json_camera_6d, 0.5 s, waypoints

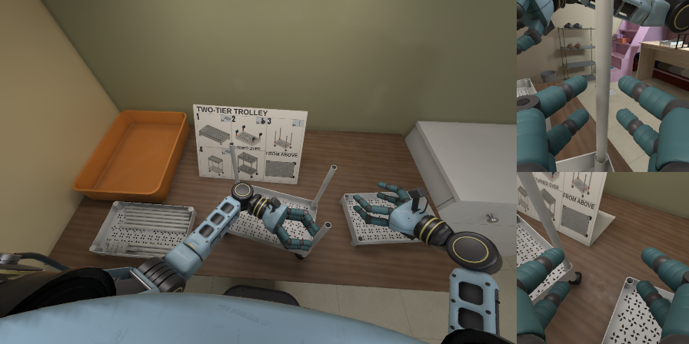R 309 70 561, -39 -36 85, 89 -38 25, 70, tips 19 -43 131, 19 43 131, -19 43 131, -19 -43 131. L 135 174 544, 83 45 -31, -55 69 -47, 28, tips 19 22 131, 19 -22 131, -19 -22 131, -19 22 131. Base. Head 8 56. Camera 749, 0 -56 -83
{"right": {"position": [0.309, 0.070, 0.561], "rotation": [-0.232, -0.851, -0.471, 0.891, -0.380, 0.248], "gripper": 0.070, "thumb": [0.019, -0.043, 0.131], "index": [0.019, 0.043, 0.131], "middle": [-0.019, 0.043, 0.131], "ring": [-0.019, -0.043, 0.131]}, "left": {"position": [0.135, 0.174, 0.544], "rotation": [-0.002, -0.567, -0.824, -0.552, 0.688, -0.472], "gripper": 0.028, "thumb": [0.019, 0.022, 0.131], "index": [0.019, -0.022, 0.131], "middle": [-0.019, -0.022, 0.131], "ring": [-0.019, 0.022, 0.131]}, "base": [0.000, 0.000, 0.000], "head": [0.139, 0.977]}

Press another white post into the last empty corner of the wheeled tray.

{"right": {"position": [0.308, 0.070, 0.561], "rotation": [-0.233, -0.851, -0.471, 0.891, -0.381, 0.247], "gripper": 0.070, "thumb": [0.019, -0.043, 0.131], "index": [0.019, 0.043, 0.131], "middle": [-0.019, 0.043, 0.131], "ring": [-0.019, -0.043, 0.131]}, "left": {"position": [0.047, 0.144, 0.561], "rotation": [0.099, -0.370, -0.924, -0.507, 0.780, -0.367], "gripper": 0.019, "thumb": [0.019, 0.018, 0.131], "index": [0.019, -0.017, 0.131], "middle": [-0.019, -0.018, 0.131], "ring": [-0.019, 0.018, 0.131]}, "base": [0.000, 0.000, 0.000], "head": [0.139, 0.977]}
